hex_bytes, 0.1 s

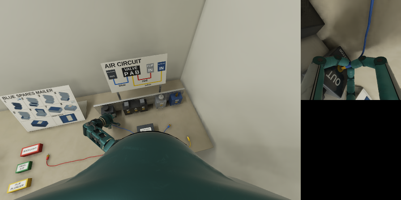R -311 836 345, -9 92 39, -74 20 -64, 9, tips 0 -14 137, 8 5 132, -12 7 137. Base. Camera 1673, 0 85 53, 100 0 0

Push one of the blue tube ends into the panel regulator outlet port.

7E37F280880A7EA801FFF800800800800800800800800800800800800
